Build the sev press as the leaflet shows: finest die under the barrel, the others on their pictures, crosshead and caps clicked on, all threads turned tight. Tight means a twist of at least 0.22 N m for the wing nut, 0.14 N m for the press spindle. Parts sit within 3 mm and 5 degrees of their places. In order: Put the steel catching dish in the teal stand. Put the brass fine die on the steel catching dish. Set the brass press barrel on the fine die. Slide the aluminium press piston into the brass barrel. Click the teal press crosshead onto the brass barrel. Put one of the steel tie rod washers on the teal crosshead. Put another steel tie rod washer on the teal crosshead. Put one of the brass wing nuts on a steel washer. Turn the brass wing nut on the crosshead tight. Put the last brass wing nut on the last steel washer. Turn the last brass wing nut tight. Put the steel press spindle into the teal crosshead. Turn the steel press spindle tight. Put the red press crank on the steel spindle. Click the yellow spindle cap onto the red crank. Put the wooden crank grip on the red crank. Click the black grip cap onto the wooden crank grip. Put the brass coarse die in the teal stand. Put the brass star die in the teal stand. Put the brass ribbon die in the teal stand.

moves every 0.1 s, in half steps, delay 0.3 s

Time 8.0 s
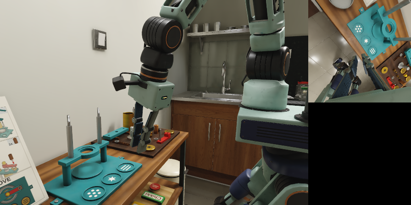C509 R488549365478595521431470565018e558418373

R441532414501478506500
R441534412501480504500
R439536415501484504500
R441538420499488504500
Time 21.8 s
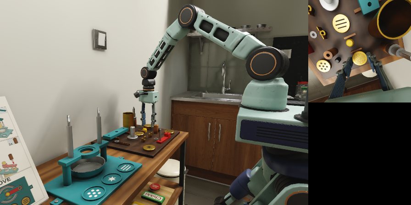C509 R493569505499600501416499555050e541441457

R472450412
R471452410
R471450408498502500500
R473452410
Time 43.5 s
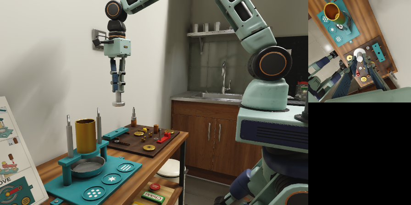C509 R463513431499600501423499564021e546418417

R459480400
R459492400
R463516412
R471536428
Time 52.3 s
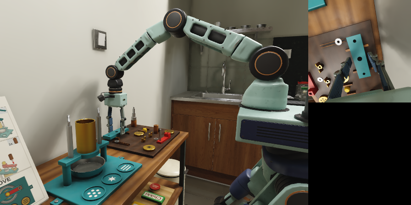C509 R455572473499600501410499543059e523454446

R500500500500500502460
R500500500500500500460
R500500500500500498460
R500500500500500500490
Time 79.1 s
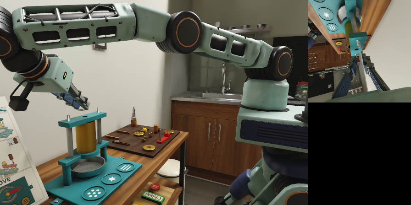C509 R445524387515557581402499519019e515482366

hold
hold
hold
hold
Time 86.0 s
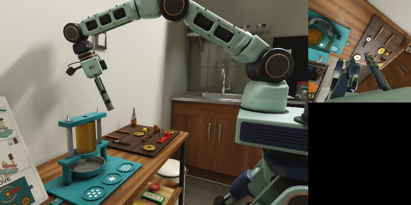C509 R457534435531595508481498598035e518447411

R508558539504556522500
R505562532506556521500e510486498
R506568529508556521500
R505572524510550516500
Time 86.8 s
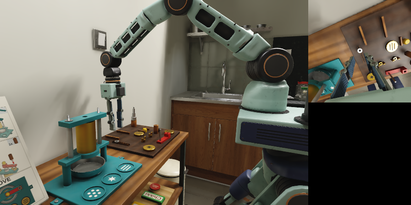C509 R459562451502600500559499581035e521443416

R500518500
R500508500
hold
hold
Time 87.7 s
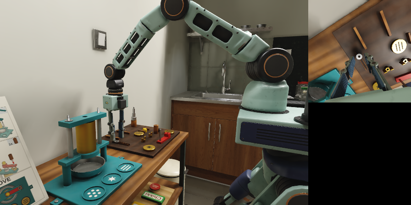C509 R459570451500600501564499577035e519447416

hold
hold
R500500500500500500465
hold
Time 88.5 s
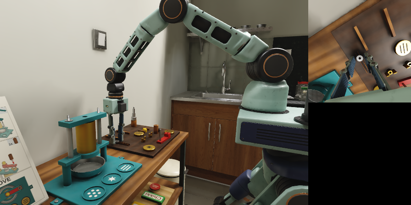C509 R459574451499600500563500578024e518448417

hold
hold
R500482500
R500462498
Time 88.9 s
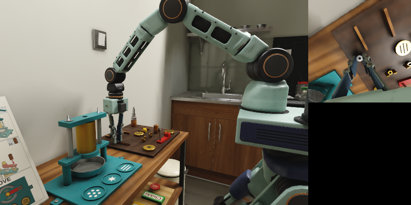C509 R459574451499600500563500578020e518448417

R499438494
R498422488
R497410476
R497408464
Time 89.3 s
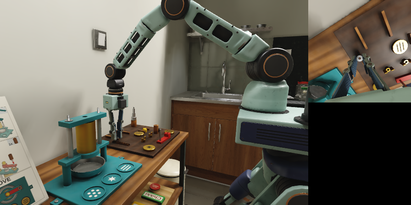C509 R459566451498600500563501578020e521444416

R494410452
R495418444
R492424434
R489430427
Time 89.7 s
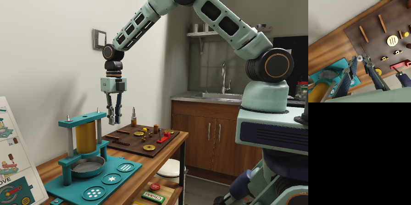C509 R458547443498600500563501578020e528434410

R488436421
R489440417
R489446417
R487450419e513492463
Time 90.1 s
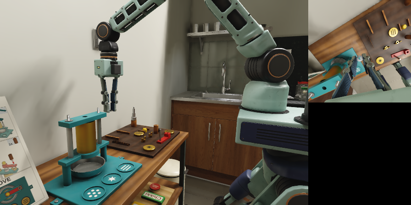C509 R457531428498600501563501578020e535427403

R489464429
R491478438
R494502460
R496520480500500500500
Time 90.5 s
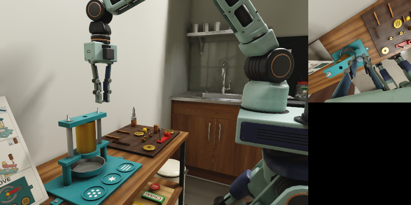C509 R455520410499600500563501578020e538425396

R498522492
R500516498
R502508500
hold
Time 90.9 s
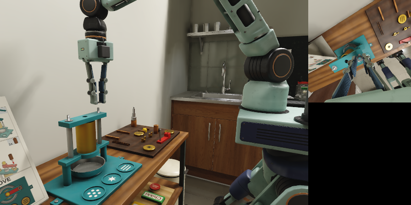C509 R454522405499600501563500578020e537426393

R500500500
hold
hold
R500502500
R498506500
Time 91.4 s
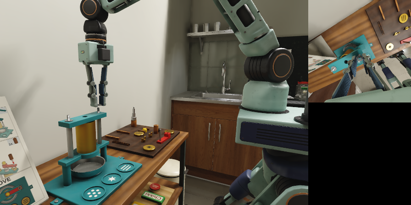C509 R454524404499600500563501578020e537426393

R498510500
R498512500
R500510500
R500510500
R500510500
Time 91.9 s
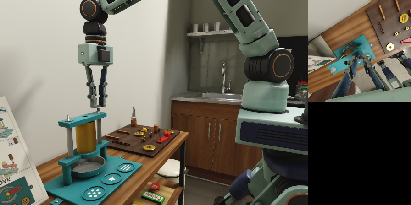C509 R454525405499600500563500578020e536427393

R500510500
R500510500
R500510500
R500510500
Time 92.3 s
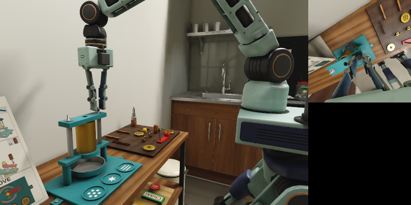C509 R454527405499600500563500578020e536427393

R500510500
R500508500
R500500500
hold
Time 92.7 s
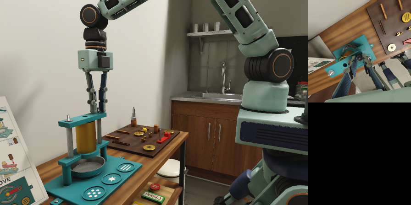C509 R454529405499600500563501578020e535428393

hold
hold
hold
hold
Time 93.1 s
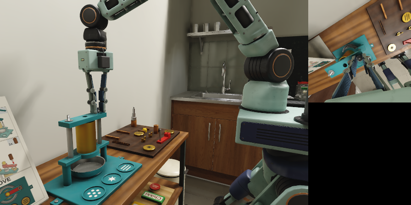C509 R454529405499600500563501578020e535428393

R500502500
R502506500
R502508500
R502510500
hold
hold
R498500500
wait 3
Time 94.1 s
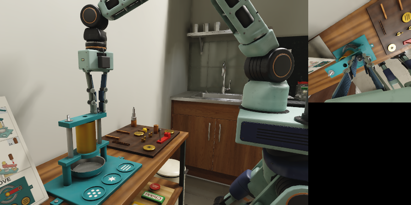C509 R454529405498600500563501578020e535428393

R500502500500500502510
hold
R500502500500500500500
hold
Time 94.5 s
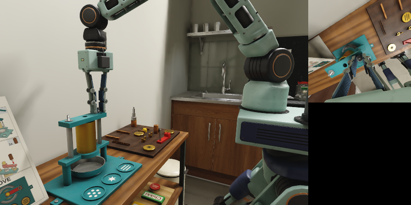C509 R454529405498600500563501578021e536428393

hold
hold
R500490500
R502474502
R507454507500500498500
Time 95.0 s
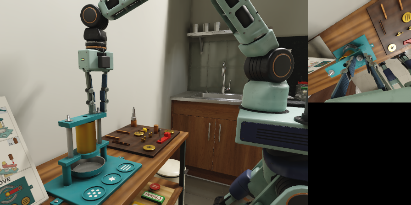C509 R454529404498600500563501578030e536428393

R513448516500500498523
R524468536500496500500
R538496553500494500500
R546524566500492500500
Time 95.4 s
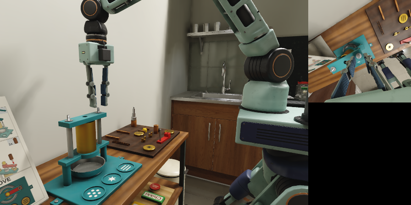C509 R455521406499600500563501578030e539425394

R551544569500490500500
R551556569500490500500
R548560566500492500500
R546564564502490498500
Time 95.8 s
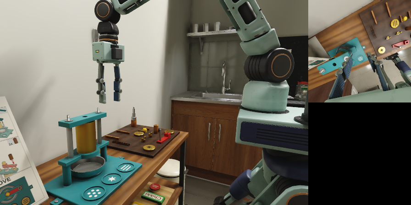C509 R464525420499600500558501581053e543421400

R546564564502490500500
R546564564500490500500
R548566566500490500500
R546568564500490500500
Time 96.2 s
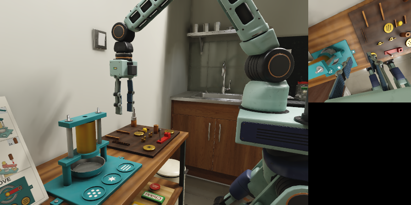C509 R474539434499600500552500585053e543421406

R543566559500490500500
R540566553500492500500e476522534
R532562544500494500500
R523552532
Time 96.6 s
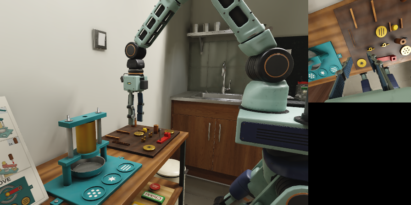C509 R484553448499600500545501589053e539424415

R514540520502498500500
R506526509
R502516502
hold
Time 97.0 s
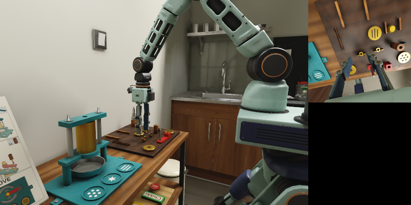C509 R489565456499600500542500591053e535429421

hold
hold
R500512500500502500500
R500522500
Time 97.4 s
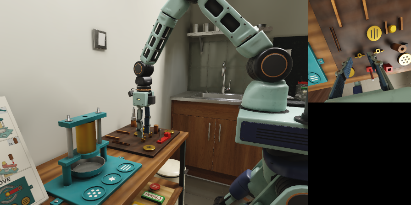C509 R489567456499600500542500591053e534430421

R500526500500502502500
R498522500
R500518500
R498512500
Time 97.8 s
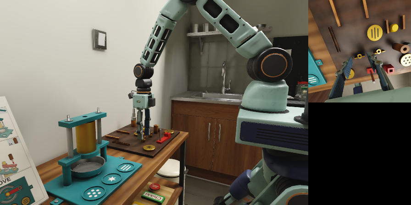C509 R489571456499600501543500590053e532432422

R500504500
hold
R500500500500500500460
R500500500500500500460
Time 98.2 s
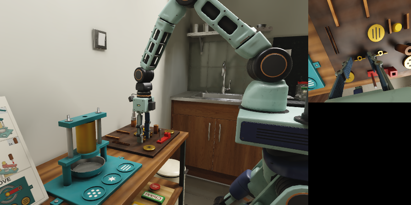C509 R489574456498600501543500590053e531433423

R500500500500500500460
R500500500500500500460
R500500500500500500490
R500500500500500500490
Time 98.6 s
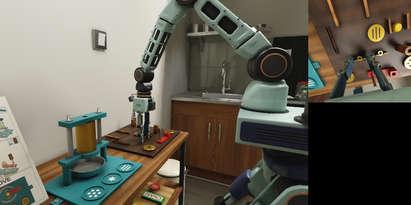C509 R489574456498600501543500590037e531433423

R500500500500500500490
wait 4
R499480496
R494460491500498500500
R481438475500488500500
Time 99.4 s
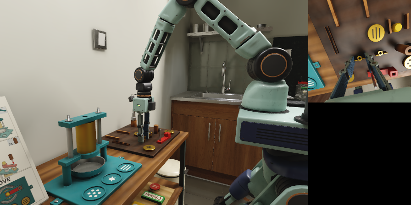C509 R489574456498600501543500590037e531433423

R469428459500478498500
R460420443500470498500
R454424436500466500500
R452428434500464500500
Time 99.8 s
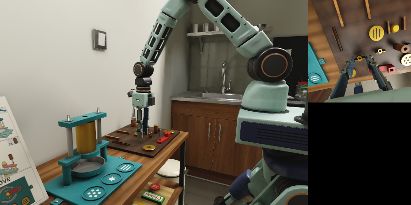C509 R487564452498600501538500593037e536427418

R449428431500462500500
R451428431498462500500
R451428432498462500500
R451428432498462500500
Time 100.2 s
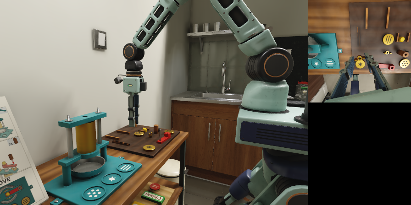C509 R477547438499600501513500599037e541422411

R449430431500462500500
R451432431500464500500
R451434432500464500500
R457448440498472500500
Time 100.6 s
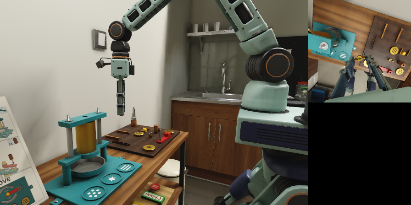C509 R467531423498600500484500599037e543420407

R463466448498482500500
R472492465
R483512479500498500500e485514485
R492522491
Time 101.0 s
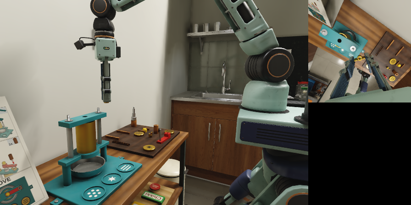C509 R457518409499600499462500592037e541422404

R497516496
R500510502
hold
hold
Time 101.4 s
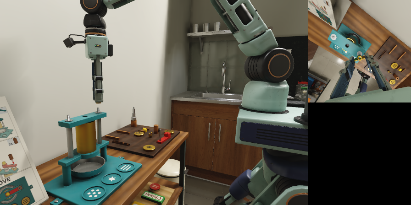C509 R454520404499600499459500591037e538425402

hold
R500500500
R500504498500498500500
R500508498502498500500
R500512500
R500510500
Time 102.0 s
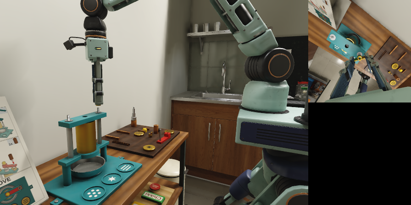C509 R454521405499600499459500591037e538425402

R500510500
R500510500
R500510500
R500510500
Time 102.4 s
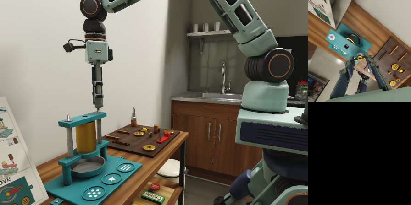C509 R454523404499600500459499591037e537425401

R500510500
R500508500
R500500500
hold
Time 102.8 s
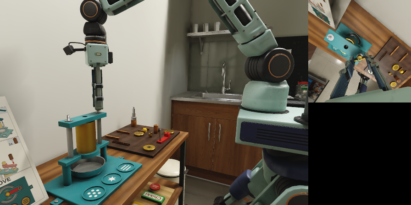C509 R454526404499600500459499591037e537426401

hold
hold
hold
hold
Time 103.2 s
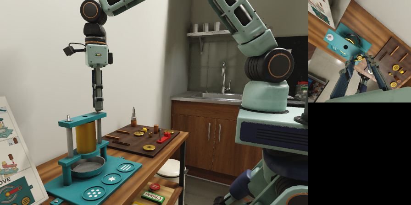C509 R454526404499600500459499591037e537426401

R500500500500530500500
R500500500500562500500
R500500500500584500500
R500500500500596500500
R502500500500600500500
R502500500500602500500
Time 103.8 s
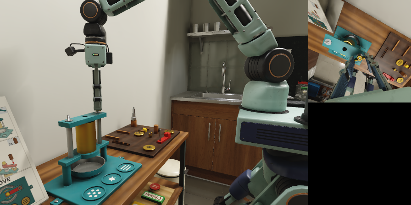C509 R454526404499600500488500599037e537426399

R500500500500600500500
R500500498500600500500
R500500498500602500500
R500500498500604500500
